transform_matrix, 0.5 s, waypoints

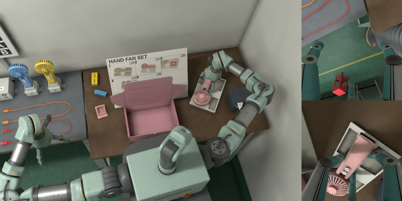R 514 -416 832, 4 11 -99, -60 -79 -12, 62, tips 0 -25 151, 37 27 146, -38 26 146. L 307 456 1022, 0 0 -100, 0 -100 0, 142, tips 0 82 147, 71 -41 147, -71 -41 147. Base. Camera -234 137 2299, 44 -13 -89, -28 -96 0
right matrix: 0.799 -0.600 0.043 0.514 -0.601 -0.791 0.114 -0.416 -0.035 -0.117 -0.993 0.832; gripper: 0.062; thumb: 0.000 -0.025 0.151; index: 0.037 0.027 0.146; middle: -0.038 0.026 0.146
left matrix: 1.000 0.001 -0.002 0.307 0.001 -1.000 -0.001 0.456 -0.002 0.001 -1.000 1.022; gripper: 0.142; thumb: 0.000 0.082 0.147; index: 0.071 -0.041 0.147; middle: -0.071 -0.041 0.147
base: 0.000 0.000 0.000

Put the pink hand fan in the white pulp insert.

right matrix: 0.641 -0.765 0.059 0.455 -0.767 -0.634 0.100 -0.368 -0.039 -0.110 -0.993 0.832; gripper: 0.047; thumb: 0.000 -0.015 0.148; index: 0.038 0.020 0.146; middle: -0.038 0.021 0.146
left matrix: 1.000 0.001 -0.001 0.307 0.001 -1.000 -0.001 0.456 -0.001 0.001 -1.000 1.022
